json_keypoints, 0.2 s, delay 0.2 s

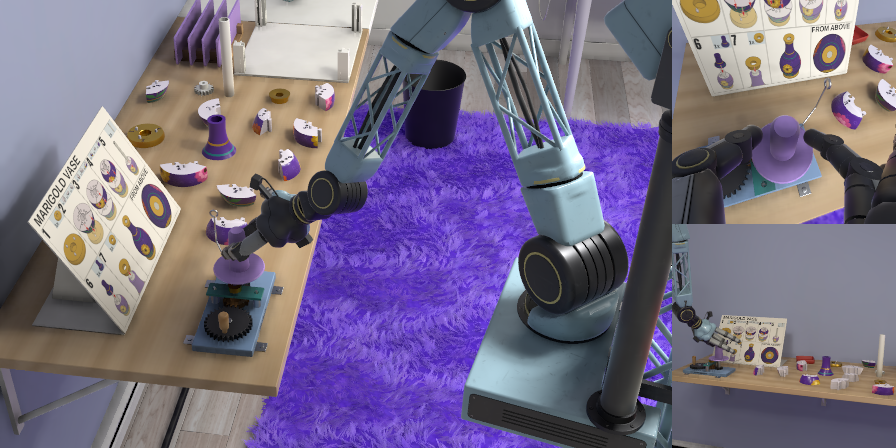R 700 -40 151, 76 -5 -65, -6 -100 0, 49, tips 0 -38 176, 30 125 157, 0 34 178, -30 125 157. Base. Camera -52 1368 1388, 29 -74 -60, -93 -36 0
{"arm": {"points": [609.5, -33.8, 228.7, 702.6, -5.5, 150.5, 698.3, -74.3, 150.8], "thumb": [0.0, -37.9, 175.7], "index": [30.3, 124.7, 156.8], "middle": [0.0, 34.3, 178.0], "ring": [-30.3, 124.6, 156.8]}, "base": [0.0, 0.0, 0.000]}

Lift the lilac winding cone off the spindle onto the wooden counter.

{"arm": {"points": [613.1, -33.5, 225.4, 705.7, -14.6, 147.3, 702.6, -64.5, 147.6], "thumb": [0.0, -31.1, 175.7], "index": [30.3, 124.7, 156.7], "middle": [0.0, 25.7, 178.0], "ring": [-30.3, 124.7, 156.7]}}
